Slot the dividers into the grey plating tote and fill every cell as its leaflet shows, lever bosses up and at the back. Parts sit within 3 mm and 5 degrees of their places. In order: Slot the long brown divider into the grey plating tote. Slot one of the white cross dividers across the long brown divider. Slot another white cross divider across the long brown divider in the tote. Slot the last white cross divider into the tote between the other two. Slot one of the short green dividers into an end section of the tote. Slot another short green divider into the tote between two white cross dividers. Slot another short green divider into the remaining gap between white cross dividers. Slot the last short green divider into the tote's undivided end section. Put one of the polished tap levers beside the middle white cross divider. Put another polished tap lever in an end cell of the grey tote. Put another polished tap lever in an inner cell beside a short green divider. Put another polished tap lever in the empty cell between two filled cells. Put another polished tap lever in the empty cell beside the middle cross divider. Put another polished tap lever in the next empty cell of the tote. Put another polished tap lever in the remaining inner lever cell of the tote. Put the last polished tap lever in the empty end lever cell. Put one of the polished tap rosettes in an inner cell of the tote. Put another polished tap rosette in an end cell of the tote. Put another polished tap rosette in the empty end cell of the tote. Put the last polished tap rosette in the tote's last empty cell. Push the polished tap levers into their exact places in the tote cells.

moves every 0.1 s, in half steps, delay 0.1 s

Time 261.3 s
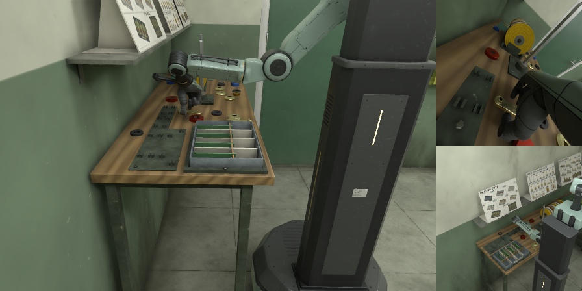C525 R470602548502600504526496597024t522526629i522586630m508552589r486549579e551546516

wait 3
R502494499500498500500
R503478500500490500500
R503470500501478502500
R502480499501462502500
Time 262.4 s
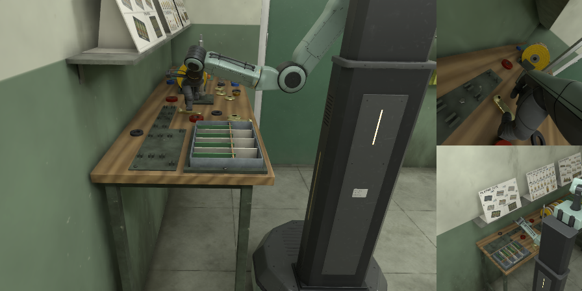C525 R470597548498600505484495599023t522526629i522586630m508552590r486549580e565557516

R504500499504422505500
R503500500504426505500
R503500500503430503500
R503500500501434502500
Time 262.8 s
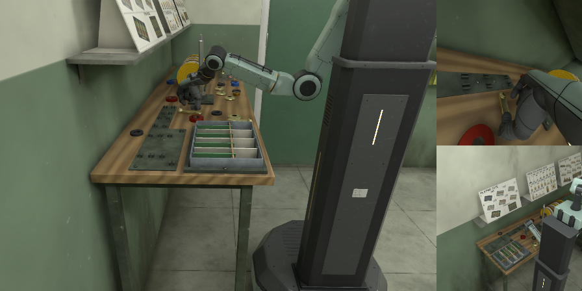C525 R471597547494600506432492573023t522526629i522586630m508552590r486549580e581564519

R503500500500438503500
R500500500500440503500
R500500500500440500500
R500502500500438500500
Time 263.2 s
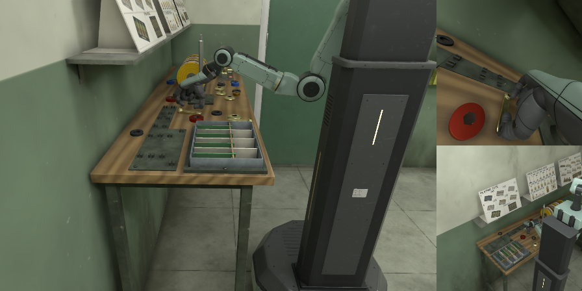C525 R471597547491600504406491532023t522526629i522586630m508552590r486549580e587566523

R500502500500438500500
R500500500499436498500
R500500500500434497500
R500502500500432497500
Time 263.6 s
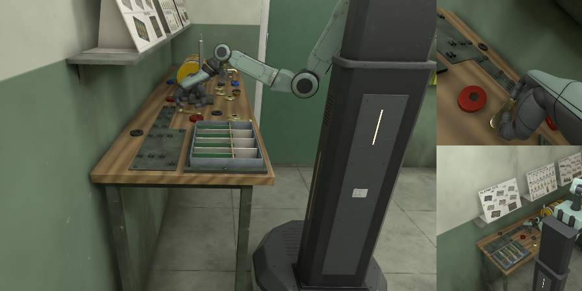C525 R471597547491600501403492479023t522526629i522586630m508552590r486549580e584565529

R499502498499428496500
R499502498499424496500
R499500498500422494500
R499500498500428494500
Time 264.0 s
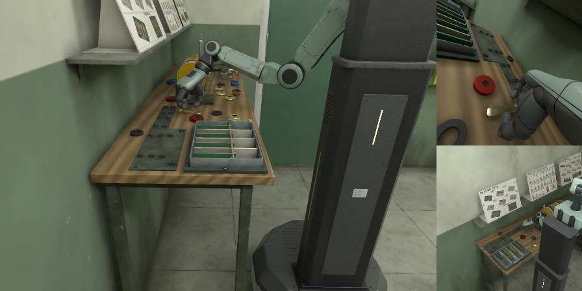C525 R471598547494600498428494431023t522526629i522586630m508552590r486549580e573558537

R500498500500438494500
R500500500499450496500
R499498498500462497500
R500498497500474497500
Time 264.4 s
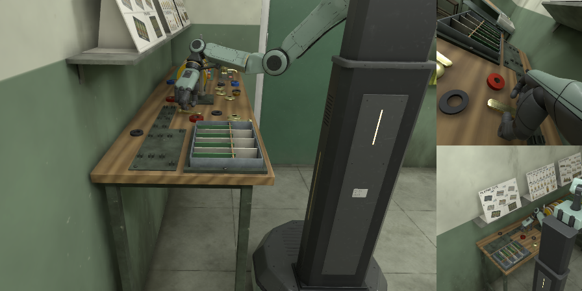C525 R471598546498600497465496407023t522526629i522586630m508552590r486549580e558547544

R502498499500484497500
hold
R500500500
hold
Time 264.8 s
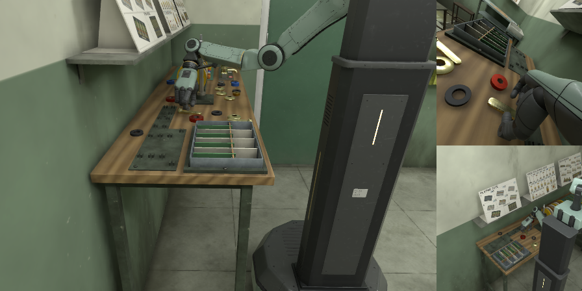C525 R472598546499600497474497403023t522526629i522586630m508552590r486549580e554543545

hold
R498506501500494500500t500502500i500498500
R497514503500488500500t500505500i501495500
R497518503500488500500
R498518501500492500500t500504500i501495500
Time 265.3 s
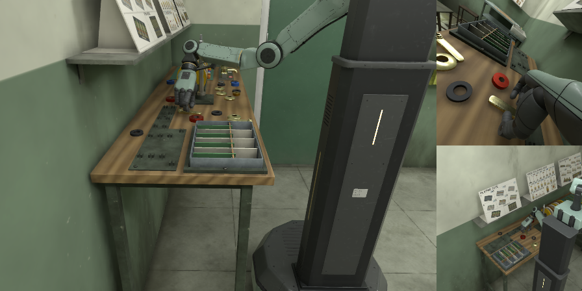C525 R471600546499600497480497402019t522529629i523583630m508552590r486549580e552541545

R498512501i500495500
R501508502i500495500
Rt500502500i500495500
Rt500503500i501495500
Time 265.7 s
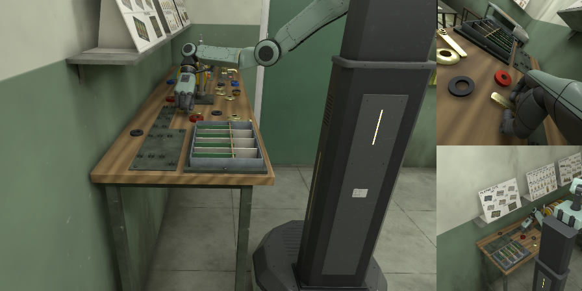C525 R471603547500600497482497402013t522532629i523577630m508552590r486549580e550539546

Rt500504500i501495500
Rt500504500i501495500
Rt500504500i500501500
Rt500499499i500499499
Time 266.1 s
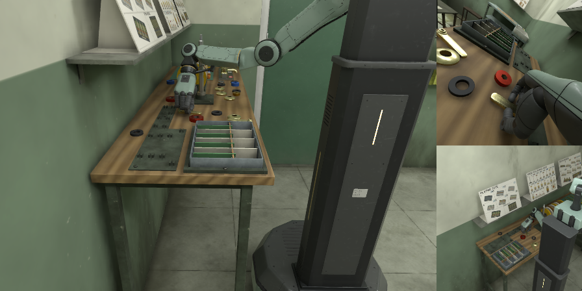C525 R471603547499600497482497402007t522536629i524572631m508552590r486549580e550539546

Rt500502498i500496498m500500498r500500498
Rm500500497r500500497
Rm500500497r500500497
R500500500t501504499i501495498m500500497r500500497
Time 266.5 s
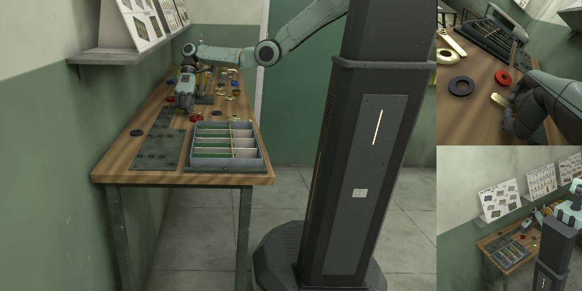C525 R471603547500600497482497402006t522536628i524572631m508552587r486549578e550539546

Rt500505498i501494497m500500497r500501497
Ri501493497m500500497r500501497
Rt500506497m500500497
hold
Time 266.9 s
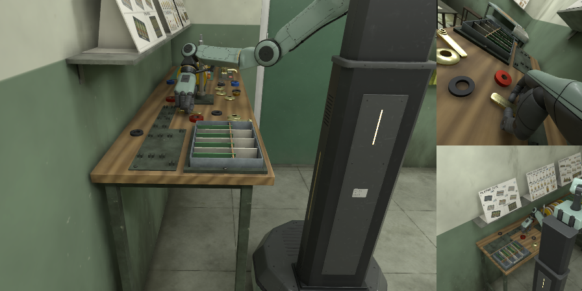C525 R471603547500600497482497402006t522537629i524572631m508552584r486550574e550539546

Rt501507497i502491496m500500498r500500498
hold
R500498500t501508497i502490496m500501498r500501498
R500482494
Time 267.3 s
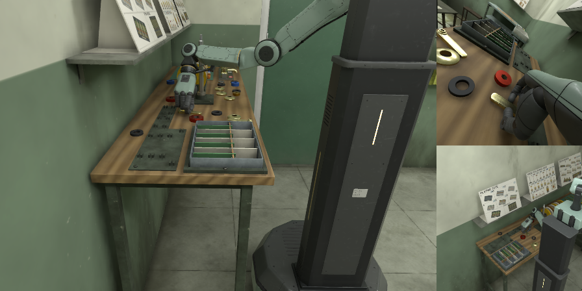C525 R471603547499600497482497402006t523537629i525572631m508552581r486550572e550539546

R504464486500498500500t500510496i501489495m500501498r500501498
R512458461498496501500t501512495i502488494m500500498
R518460435497494500500
R524466407497492497500t501514494i503487493m500500498r500500499
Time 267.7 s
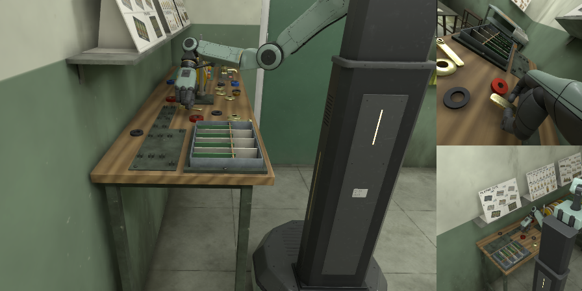C525 R473596541499600496484496401007t522536629i524571632m508553579r486551570e552542544

R526468392496490498500
R530470386494492500500i501486492m500501498r500501498
R531472385494498500500
R533476384493504501500
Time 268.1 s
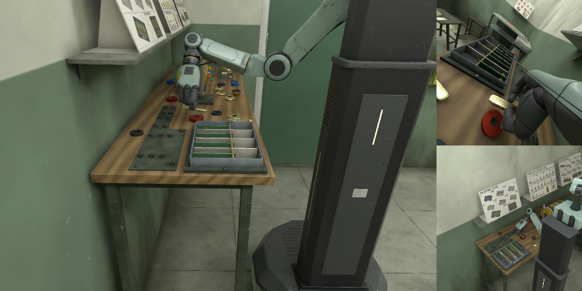C525 R478589517500600494489494401007t522536630i524571632m508554577r486551568e558550533

R533480384491508502500
R533482384491512505500
R533488384491512505500
R532494382494508502500
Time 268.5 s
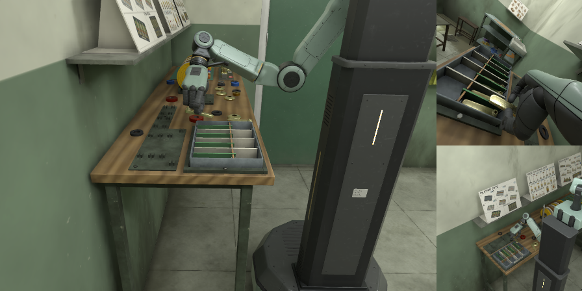C525 R485585491497599490483489402007t522536630i524571632m508554576r486552568e567557522

R529502379
R527508380500496500500
R526512382503490500500
R522514393503486500500
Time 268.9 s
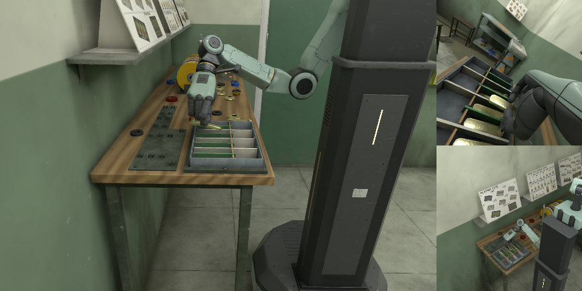C525 R491586468496599489482488402007t522536630i524571632m508554576r486552568e574561512

R517514405503486497500
R514512423503486497500t502515492
R511510441502488499500
R506506461502492499500
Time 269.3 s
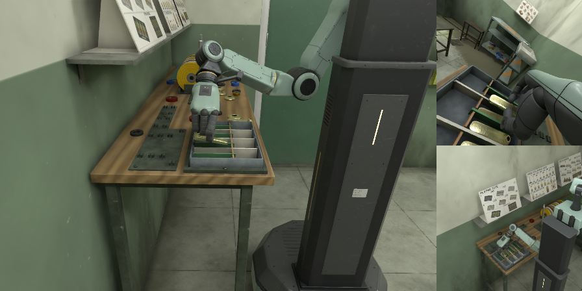C525 R496589445499600493493493401007t522536630i524571632m508554576r486552568e572559504

R505502478
R502500490500498500500
hold
R500498500
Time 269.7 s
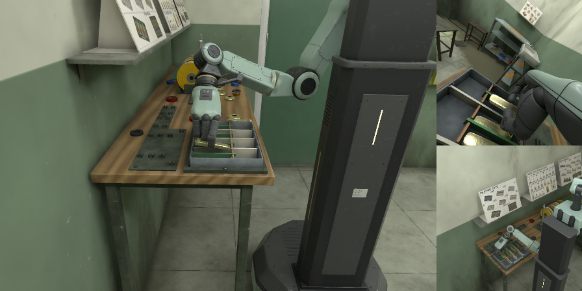C525 R496590441500600494496494400007t522536630i524571632m508554576r486552568e571558501

hold
R500500500
R498506501
R497514503500502500500
R497516503
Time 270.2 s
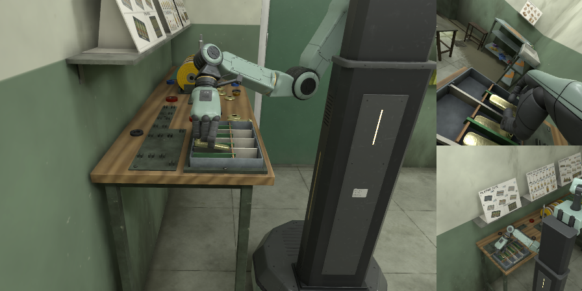C525 R496591441500600493496493400007t522536630i524571632m508554576r486552568e571558501

R496512501500502500500
R498508501
R498506501
hold
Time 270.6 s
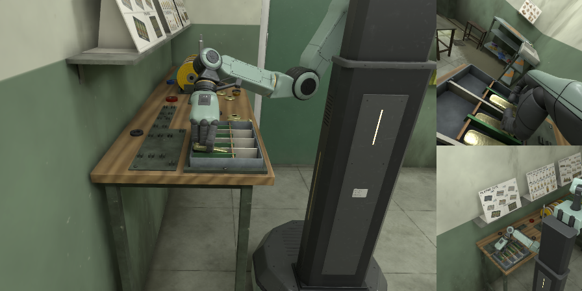C525 R495594441500600493495493400007t522536630i524571632m508554576r486552568e571559501

hold
hold
Rt501508497i502493497
Rt499500500i500499500
Rt500499500i500501500
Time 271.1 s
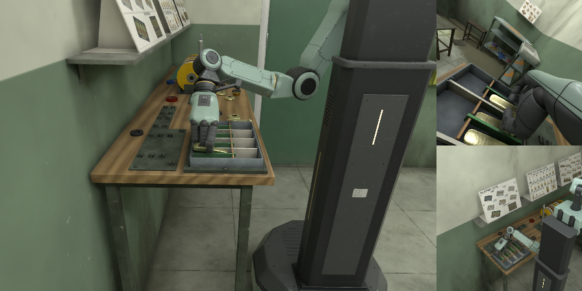C525 R495594441500600493495493400007t522536630i524571632m508554576r486552568e571559501

hold
Rt500498500i499505500m500499503r500499503
Rt500495499i499507499m500498508r500497507
Ri499507499m500498509r500497508
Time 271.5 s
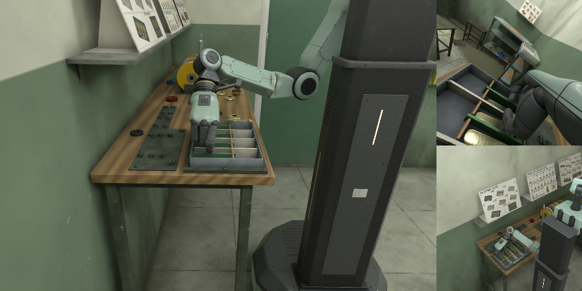C525 R495594441500600493495493400010t522535630i524574632m508554578r486551569e571559501

Rt500498499m500499508r500498507
Rt500502500m500500505r500500505
Rm500501504r500500503
Rr500500502
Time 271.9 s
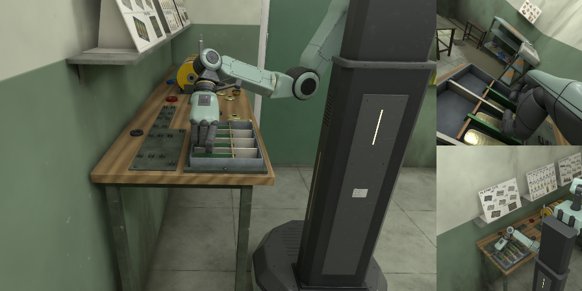C525 R495594441500600493495493400014t522533629i523579631m508552588r486549578e571559501

Rm500500501
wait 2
R500498500
R500494500
R502484499
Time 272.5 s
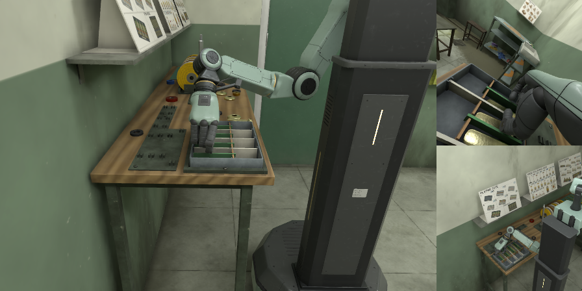C525 R495594441500600493495493400013t522534629i523579631m508552589r486548580e571559501

R502476499
R500478500
hold
hold
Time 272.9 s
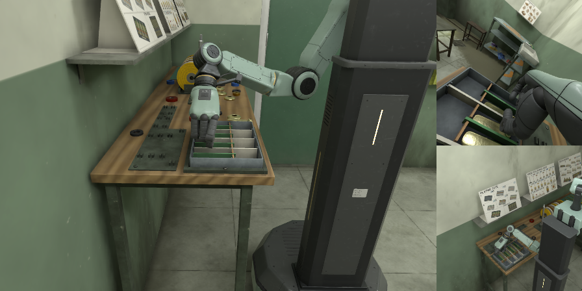C525 R495590441500600493495493400013t522534629i523579631m508552589r486548580e571558501

hold
R500484500503500500500t500496500i499503500
R502468499508500501500t500493500i499507500
R500464497510500499500
R500470497509500498500
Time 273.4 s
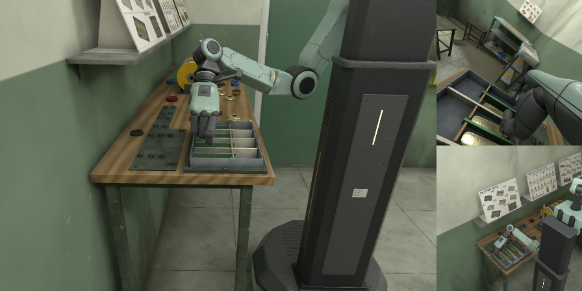C525 R495586441499600496495496400018t522530629i523583631m508552589r486548580e569557500

R499482498506500500500
R500494500
hold
hold
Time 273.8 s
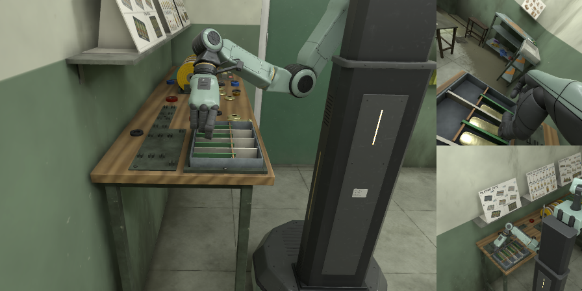C525 R495582441499600500494500400023t522527629i522586631m508552589r486548580e567556498

B499500500
B493500500
B481500500
B468500501
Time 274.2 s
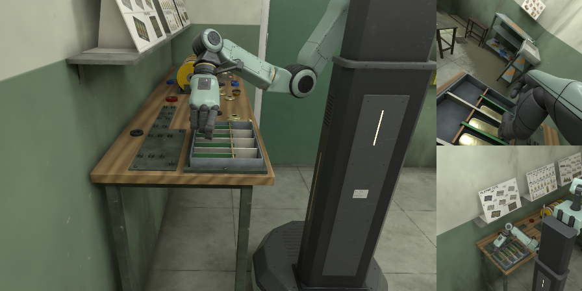C525 R495582439500600500494500400023t522527629i522586631m508552589r486548580e567556497

B458500501
B451500501
B449500500
B451500500
